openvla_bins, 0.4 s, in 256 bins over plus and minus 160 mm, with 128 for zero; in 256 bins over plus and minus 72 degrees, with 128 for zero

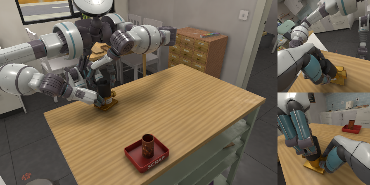R -208 50 1020, 32 34 88, 88 23 -41, 7, tips 24 40 151, 23 78 154, 9 56 79. L -183 -47 1003, 2 86 52, 100 1 -6, 66, tips 23 -15 153, 30 -102 155, 5 -100 155. Camera 1463, -3 -85 -52

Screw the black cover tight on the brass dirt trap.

128 128 128 128 128 128 0 128 128 128 128 128 128 128 128 128 128 128 128 126 81 99 200 127 137 128 128 117 128 129 118 128
